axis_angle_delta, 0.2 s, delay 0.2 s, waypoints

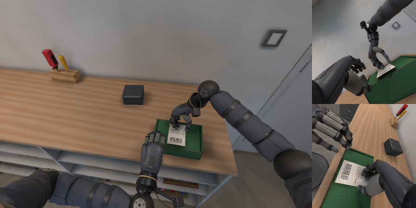R 518 -29 95, -16 -18 -97, 25 94 -22, 30, tips 15 24 125, 21 69 126, 4 69 125, -12 71 122, -28 72 109. L 413 48 113, 82 -2 -57, -57 1 -82, 50, tips 15 -14 125, 21 -79 126, 4 -80 126, -12 -80 122, -27 -81 109. Base. Camera 127 15 619, 70 13 -70, 18 -98 0

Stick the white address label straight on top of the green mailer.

right position: 0.0 -0.4 -1.0; rotation: -0.60 0.70 -0.37 1.1; gripper: 3.7; thumb: 0.0 0.0 0.0; index: 0.0 0.1 0.0; middle: -0.1 1.3 0.4; ring: 0.0 0.0 0.0; little: 0.0 0.0 0.0
left position: 1.8 9.5 1.2; rotation: 0.07 0.20 -0.98 9.7; gripper: 5.0; thumb: 0.0 0.0 0.0; index: 0.0 0.0 0.0; middle: 0.0 0.0 0.0; ring: 0.0 0.0 0.0; little: 0.0 0.0 0.0
base: 0.0 0.0 0.0
